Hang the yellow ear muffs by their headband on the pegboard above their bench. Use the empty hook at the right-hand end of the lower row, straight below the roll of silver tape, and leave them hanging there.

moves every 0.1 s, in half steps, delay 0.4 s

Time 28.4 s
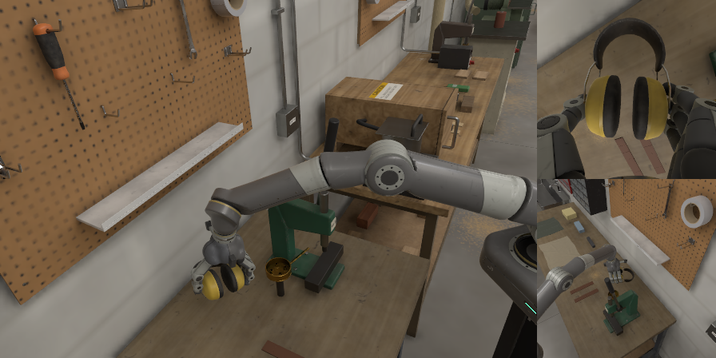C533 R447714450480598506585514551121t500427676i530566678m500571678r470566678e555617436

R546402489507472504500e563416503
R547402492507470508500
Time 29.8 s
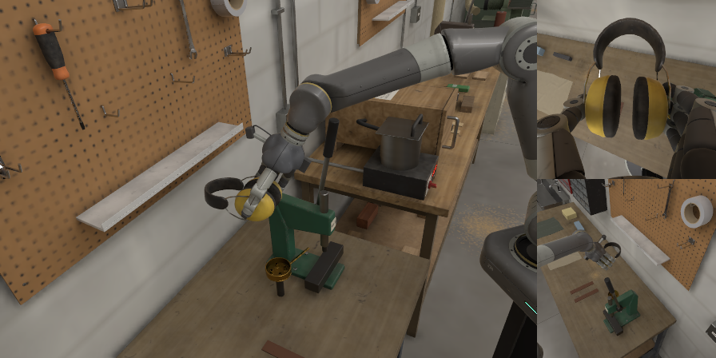C533 R482639449444583495523521595121t500427676i530566678m500571678r470566678e616561436

R540414545503496533500
R538418548503498533500
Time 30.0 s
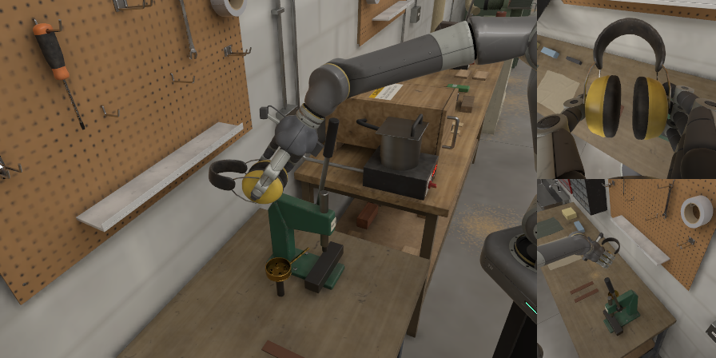C533 R487629452436576492515523596121t500427676i530566678m500571678r470566678e625558432

R537424556504502531500
R536428563506506532500
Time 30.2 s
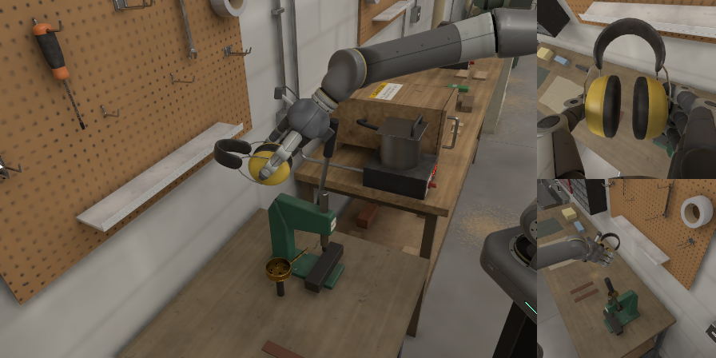C533 R492619457427568491510524597121t500427676i530566678m500571678r470566678e633557427

R533432568508508533500
R528438573510512534500e511500479
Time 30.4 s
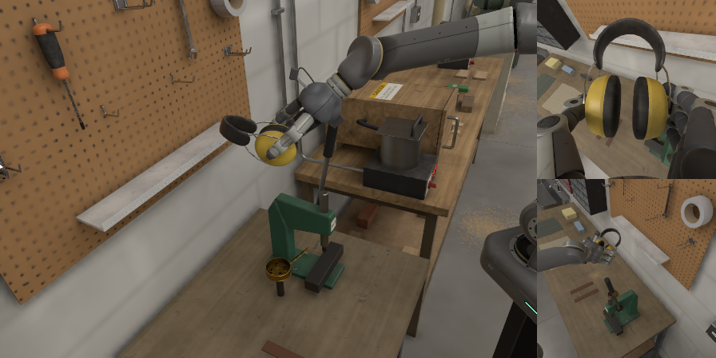C533 R496610462419558491506523597121t500427676i530566678m500571678r470566678e638556421

R526448578510514534500
R521458582511516532500
